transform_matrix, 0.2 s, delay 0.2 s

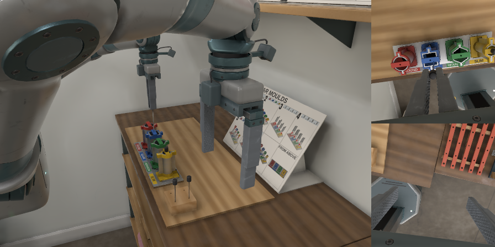R 454 -361 342, 0 0 -100, 0 -100 0, 128. L 519 266 237, 0 0 -100, -9 -100 0, 13. Base. Camera 187 -776 638, 38 83 -41, 91 -42 -2
right matrix: 1.000 0.000 -0.002 0.454 0.000 -1.000 0.001 -0.361 -0.002 -0.001 -1.000 0.342; gripper: 0.128
left matrix: 0.996 -0.085 0.003 0.519 -0.085 -0.996 0.003 0.266 0.003 -0.003 -1.000 0.237; gripper: 0.013
base: 0.000 0.000 0.000

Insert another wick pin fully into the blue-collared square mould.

right matrix: 1.000 0.000 0.000 0.455 0.000 -1.000 0.001 -0.361 0.000 -0.001 -1.000 0.342
left matrix: 0.996 -0.085 0.023 0.519 -0.085 -0.996 0.013 0.274 0.021 -0.015 -1.000 0.234; gripper: 0.008
